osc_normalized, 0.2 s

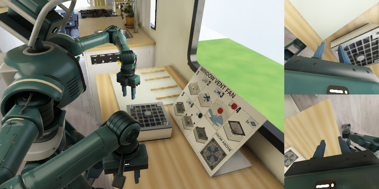R 294 -397 1028, 0 2 -100, -100 2 0, 43. L 355 102 976, 0 -1 -100, 74 -67 1, 43. Base. Camera 281 -722 1543, 14 81 -56, 99 -17 0

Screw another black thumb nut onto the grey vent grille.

[0.000, 0.000, 0.000, 0.000, 0.000, 0.000, 0.23, 0.004, 0.348, -0.036, 0.007, 0.002, 0.700, 0.23, 0.000, 0.000, 0.000]
